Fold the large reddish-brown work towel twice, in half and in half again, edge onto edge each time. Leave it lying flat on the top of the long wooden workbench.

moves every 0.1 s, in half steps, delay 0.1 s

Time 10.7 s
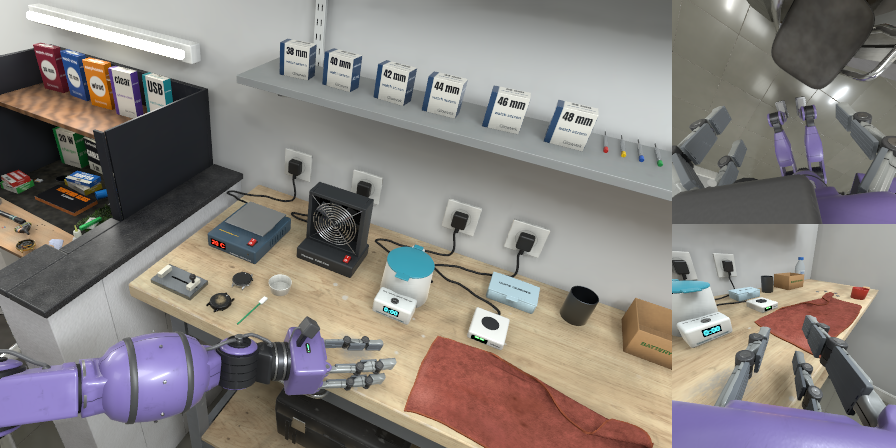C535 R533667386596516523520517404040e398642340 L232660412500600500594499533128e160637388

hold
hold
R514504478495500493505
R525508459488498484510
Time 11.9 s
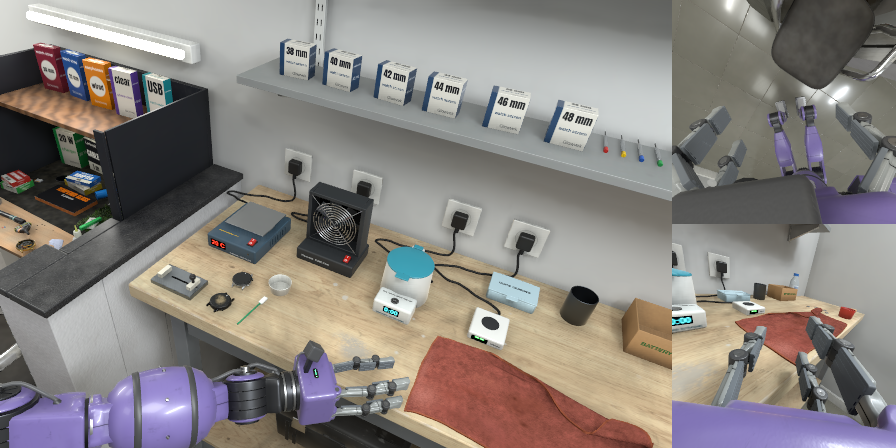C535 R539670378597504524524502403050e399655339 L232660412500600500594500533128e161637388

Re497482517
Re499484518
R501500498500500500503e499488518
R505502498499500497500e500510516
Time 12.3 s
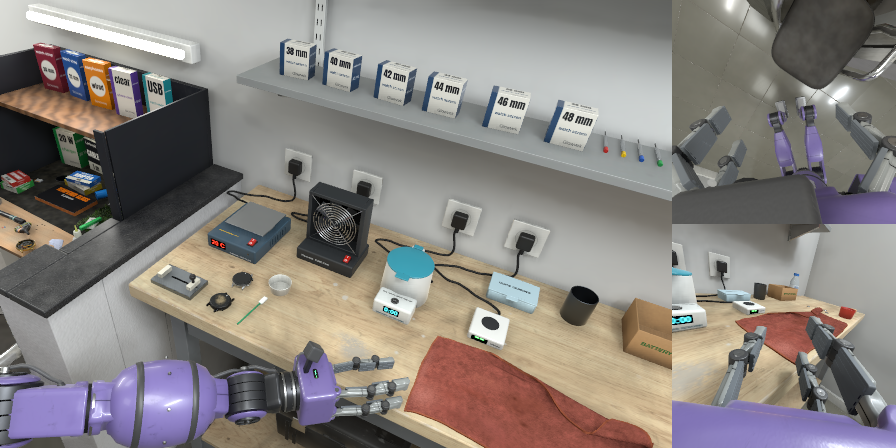C535 R539670378597504524524502403050e399651342 L232660412500600500594499533128e161637388

R510506499498500492500e504540518
R512508507499498490500e502564529
R510512506500498491500
R505514498500502496500
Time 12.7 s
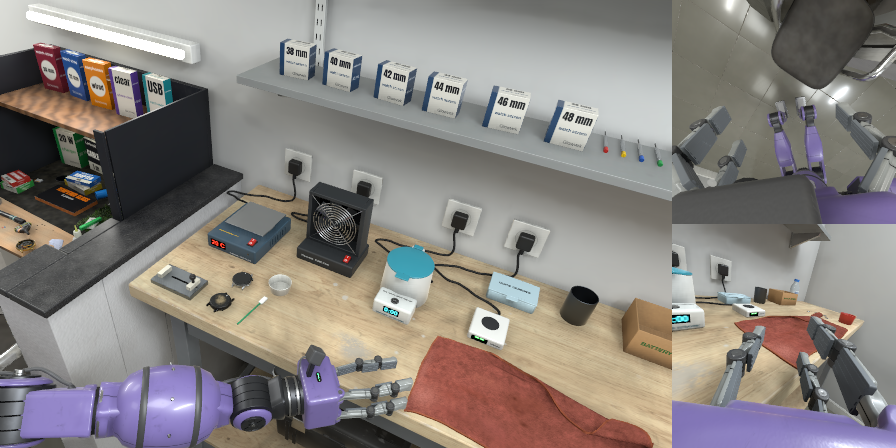C535 R541671378597499525525500403053e399659346 L232660412500600500594499533128e160637388

R503510495
R501508498
R500510500e496522519
R500508500e496520516 Le502496497
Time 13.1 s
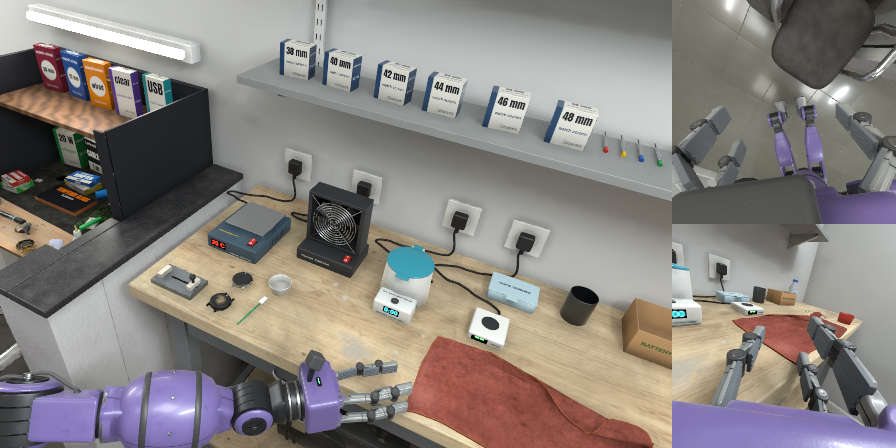C535 R541674378597497524524500403053e398668351 L232660412500600500594499533128e161637388

Re499508506
R500502500
R500502500
R500502504e502492492
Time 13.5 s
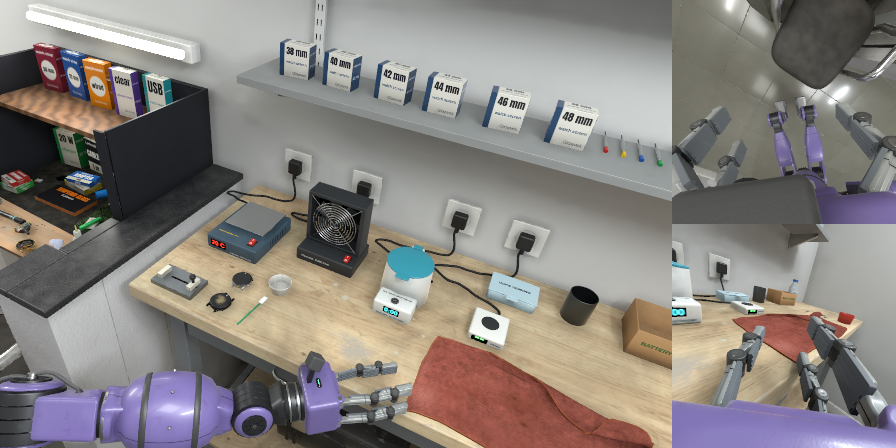C535 R541674378597497524524499403053e398669352 L232660412500600500594499533128e160637387

R499502506e504482481
R496502507e504472472
R493502508e504464472
R491502509
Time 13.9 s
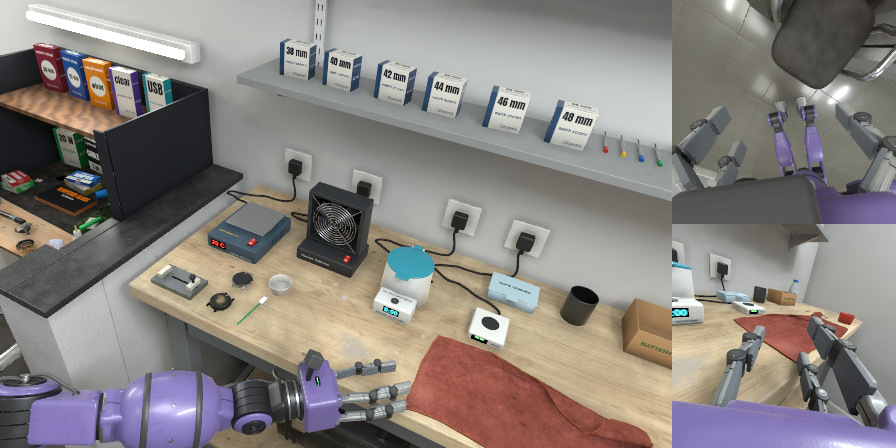C535 R540674379597497524524500403053e399663347 L232660412500600500594499533128e160637387

R489502508
hold
hold
hold
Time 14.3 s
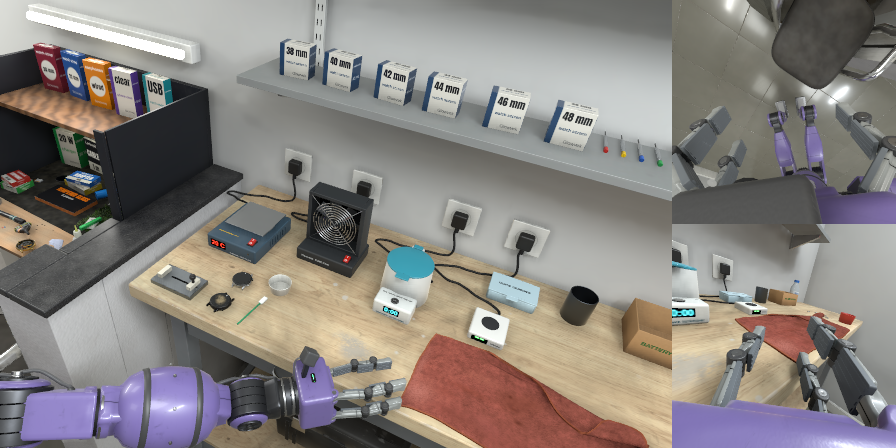C535 R539674380597497524524499403053e399659345 L232660412500600500594500533128e160637387

hold
R494502503
R488502505
R483502506
R476502505
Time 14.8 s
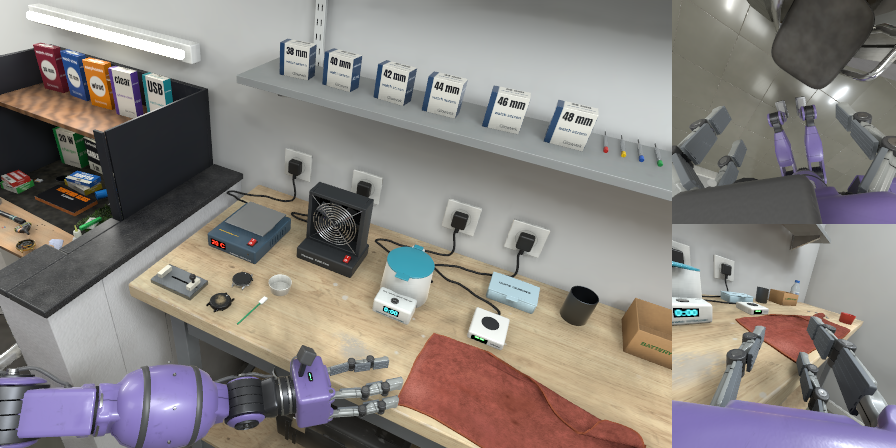C535 R537674381597497524524499403053e399653343 L232660412500600500594500533128e160637387

R473502508
R470502508
R469502510
R472500509
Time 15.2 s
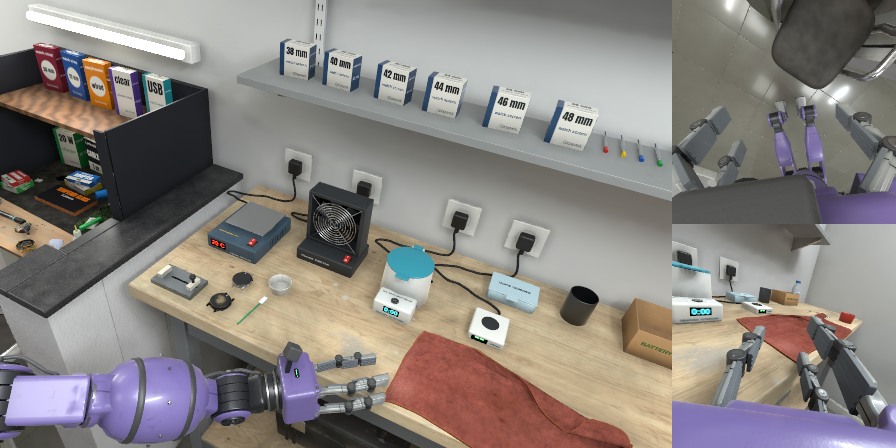C535 R530674382597497524524499403053e398643340 L232660412500600500594500533128e160637387

R484490507501500507500e494470485
R497478505499500513494e495474484
R509474505505500516500e495482497
R515480513512502520487e497492517
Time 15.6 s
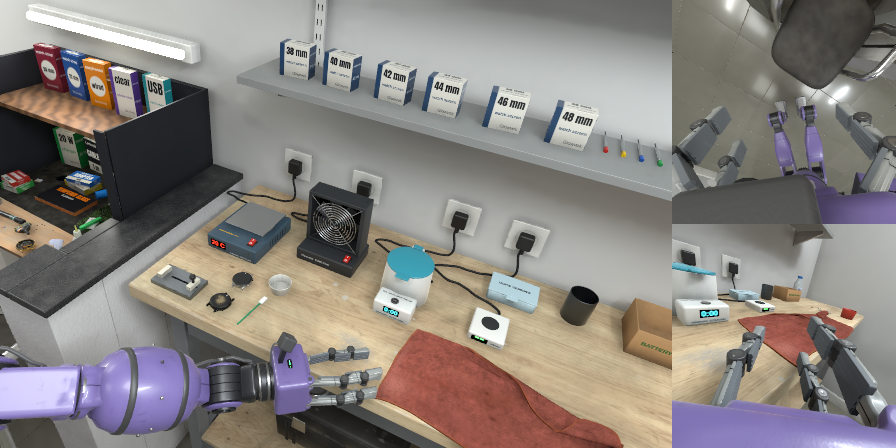C535 R528671383597503523523501403053e397638338 L232660412500600500594500533128e160637387

R528488523516504525500
R533490532517504523500
R518488529511500513500
hold
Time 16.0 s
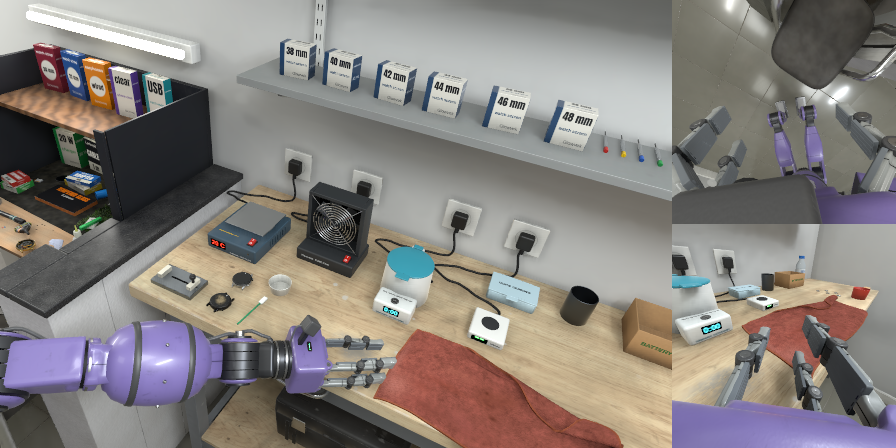C535 R534668389596517523521517404040e396640350 L232660412500600500594500533128e160637387

hold
R501500498
hold
hold
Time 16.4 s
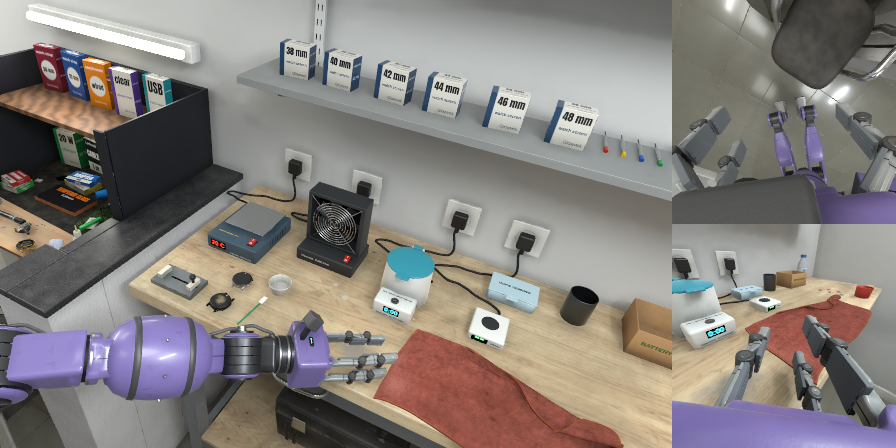C535 R534667389596517523520517404040e396640350 L232660412500600500594500533128e160637387

Re502502492
Re504506484
Re504510481
Re505514480
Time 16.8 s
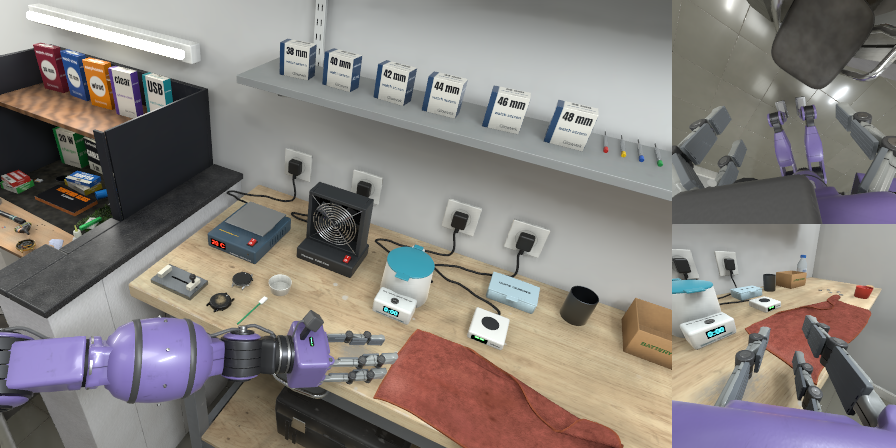C535 R534667389596517523520517404040e397641348 L232660412500600500594500533128e160637387

Re506518478
Re506522478
R500500500e506524478
Re507526479
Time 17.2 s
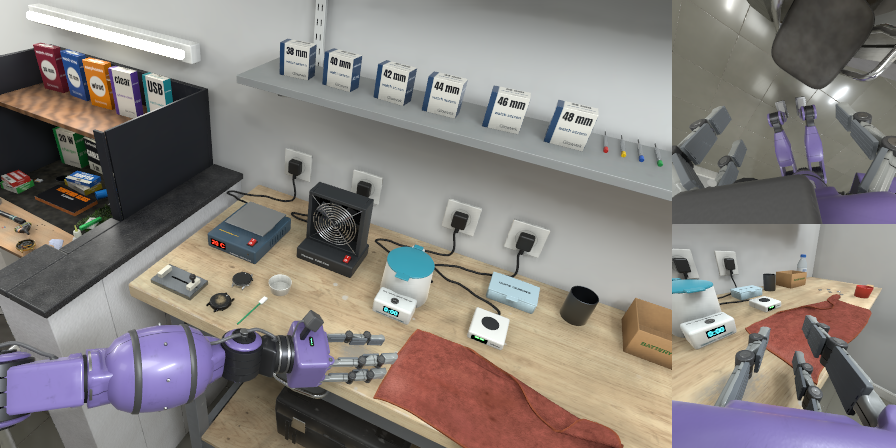C535 R534667389596518523520517403040e398645343 L232660412500600500594500533128e160637387

Re506532478
Re505538480
Re505538487
Re503542490
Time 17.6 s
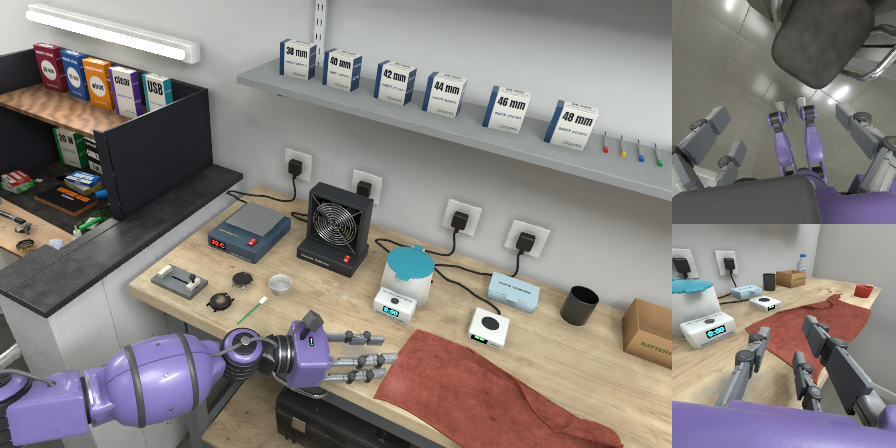C535 R534667389596518523520517404040e399652339 L232660412500600500594500533128e160637387

R500498500e502546492
Re504548500
R504500500e502542513
R513504505503500499500e499520534
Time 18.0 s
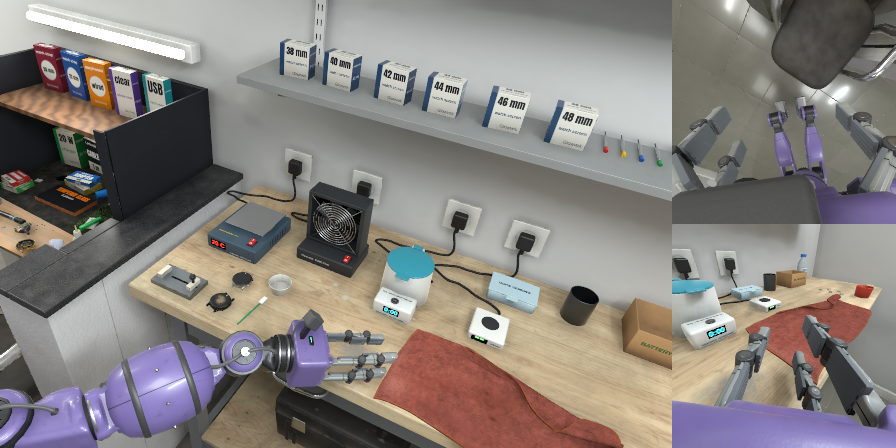C535 R534667389596518523520517404040e399662339 L232660412500600500594499533128e160637387

R522508510504500500500e498500565
R524506514504500500500e490488604
R515506506503502499500e489484597
R504508500503504499500e492492546
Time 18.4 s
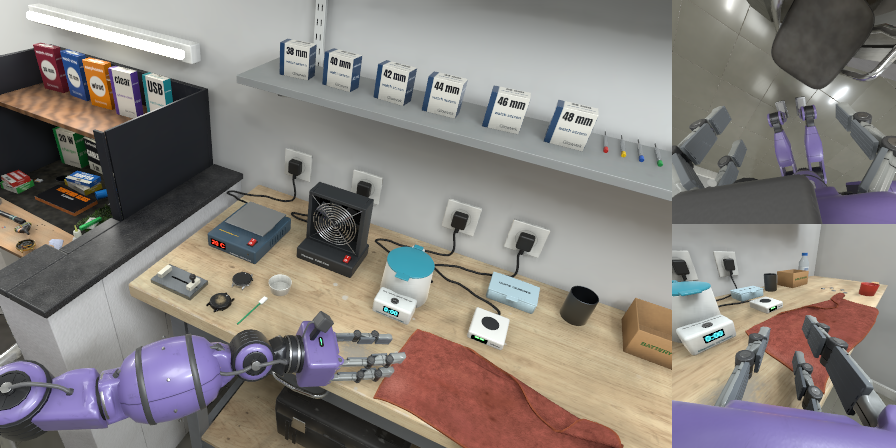C535 R538669392595518524521520404040e398661352 L232660412500600500594499533128e160637387

R502510497e497504514
R500516500e499508506
R499514502e501506503
R499506502e500502500
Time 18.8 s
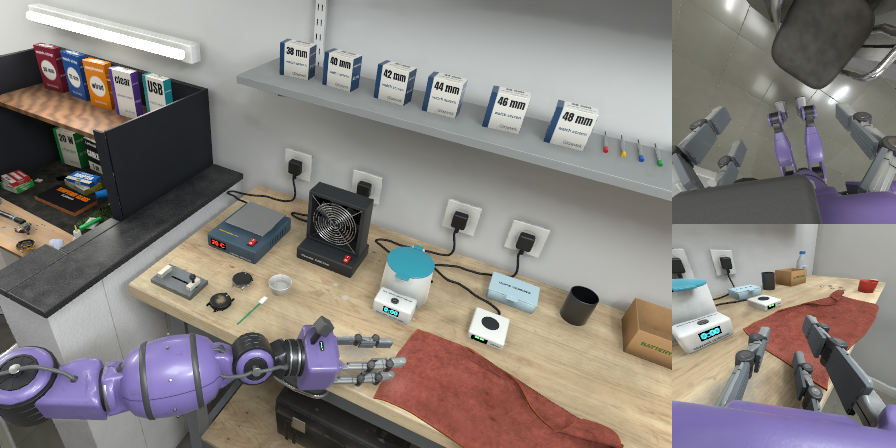C535 R539672391596517523519520404040e397661358 L232660412500600500594500533128e160637387

R498500503499498502500e502506476
R490498506e510506430
R476504502501500503500e515502400
R466510504e506498407
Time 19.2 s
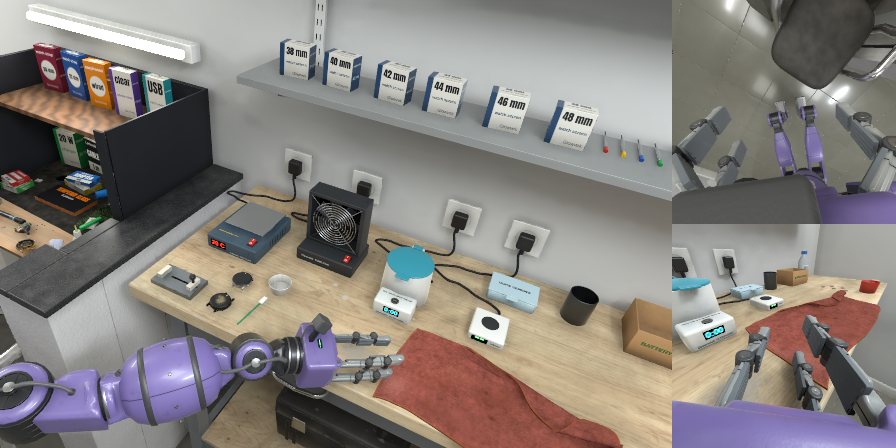C535 R537672392596518523520520404040e398662352 L232660412500600500594500533128e160637387

R465506506501500503500
R466506511500500504500
R464504514
R460504519502500505500
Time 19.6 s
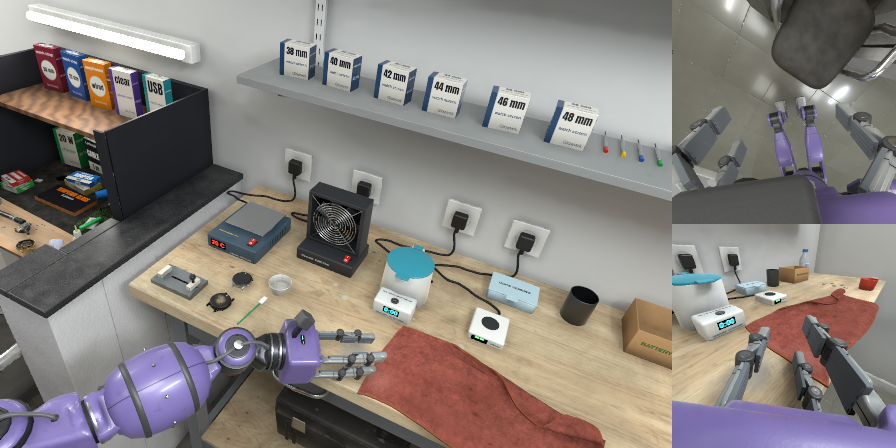C535 R528672394596519523519519404040e399663334 L232660412500600500594500533128e160637387

R466498515
R482484508
R498476508499498502500
R506482522496498500500
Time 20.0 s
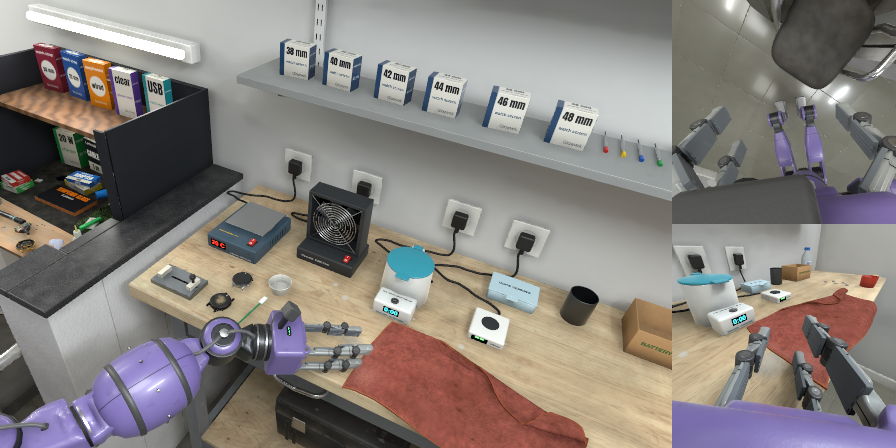C535 R524670396595520523519520404040e399662330 L232660412500600500594500533128e160637387

R515492543491498500500
R525498567489498499500
R523498566
R510496535497500498500
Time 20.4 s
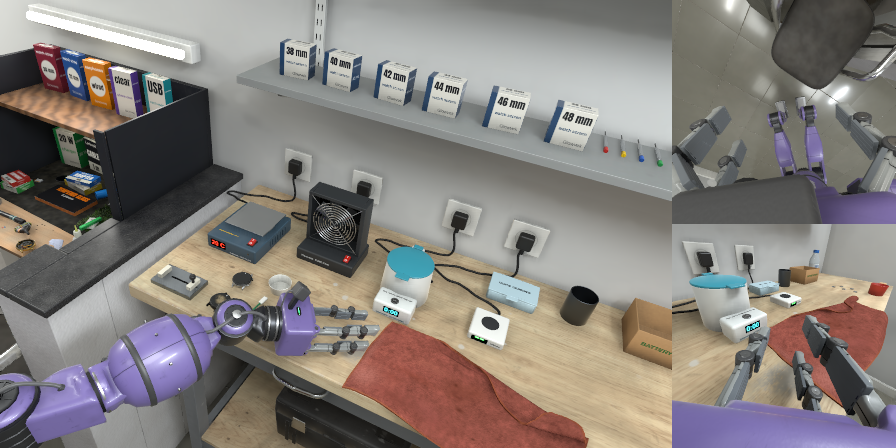C535 R528668409595521523520514403040e399657348 L232660412500600500594500533128e160637387

hold
hold
L500500500
hold
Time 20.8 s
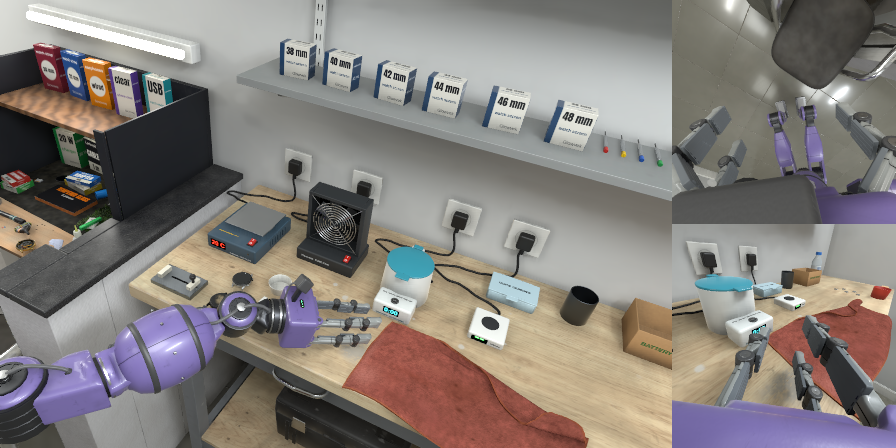C535 R528668409595521523520513403040e399657350 L232660412500600500594499533128e160637387

R501500498500500500511
R508502473492498502500
R516504443479494504522
R518506432475492504500
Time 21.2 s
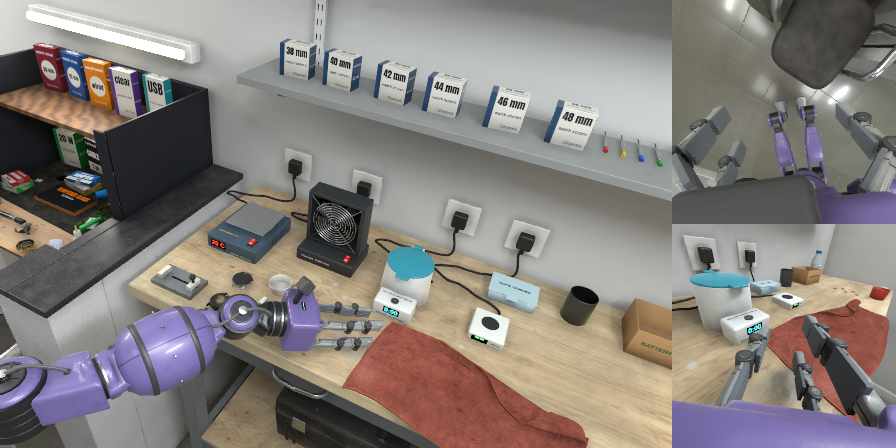C535 R530668406595523523521509403042e399656349 L232660412500600500594500533128e160637387

R515506437475490504525e503490474
R513510448474490506500
R513512457475492504513
R511512467473492503500
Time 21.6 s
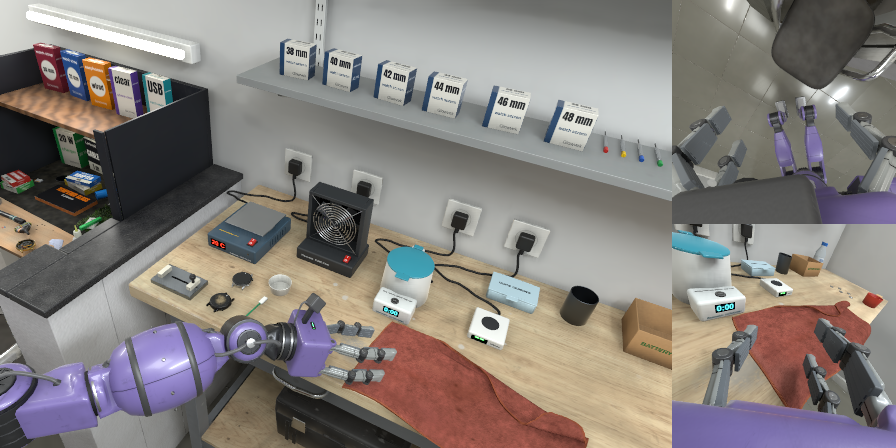C535 R533670392592532524529488405081e399653344 L232660412500600500594500533128e160637387

R507516476473492503506
R503516490480494503500e497490521
R500518496490498501500e499482513
R500518496e500492504
